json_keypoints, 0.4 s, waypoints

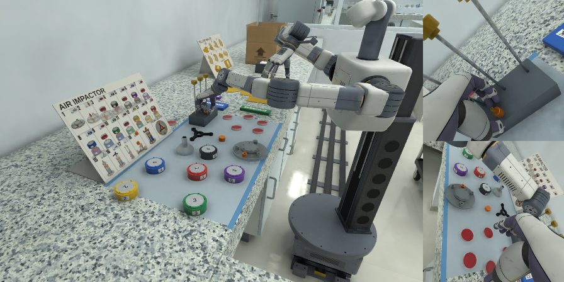R 370 -80 224, 0 0 -100, 81 59 0, 96, tips 15 -12 123, 21 106 124, 4 106 125, -13 107 122, -28 104 102. L 701 -83 62, 8 -3 -100, -90 42 -8, 28, tips 15 -26 124, 23 -69 125, 6 -69 126, -10 -40 66, -21 -39 60. Base. Camera 589 1097 567, 6 -87 -49, -100 -7 0
{"right": {"points": [369.2, -80.1, 343.8, 322.8, -114.1, 223.6, 416.5, -45.7, 224.0], "thumb": [14.9, -12.0, 123.1], "index": [21.1, 105.6, 124.2], "middle": [3.9, 106.3, 125.3], "ring": [-12.5, 106.7, 121.6], "little": [-28.2, 104.4, 102.2]}, "left": {"points": [691.8, -79.2, 181.7, 679.5, -72.9, 60.1, 723.0, -93.0, 64.2], "thumb": [14.9, -25.6, 124.4], "index": [23.3, -68.5, 125.0], "middle": [6.0, -68.8, 125.6], "ring": [-10.0, -40.2, 66.2], "little": [-21.3, -39.1, 59.9]}, "base": [0.0, 0.0, 0.000]}

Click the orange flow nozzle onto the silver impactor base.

{"right": {"points": [369.0, -80.0, 343.8, 322.7, -114.0, 223.6, 416.4, -45.7, 224.1], "index": [22.1, 105.7, 124.2], "ring": [-12.6, 90.2, 121.6], "little": [-27.7, 96.9, 105.2]}, "left": {"points": [691.9, -79.3, 179.5, 679.7, -73.0, 57.9, 723.1, -93.1, 61.9], "thumb": [14.6, -25.5, 124.4], "index": [23.3, -68.6, 125.0], "middle": [6.8, -68.9, 125.4], "ring": [-10.0, -40.2, 66.3], "little": [-21.1, -39.1, 60.0]}, "base": [0.0, -0.1, 0.000]}
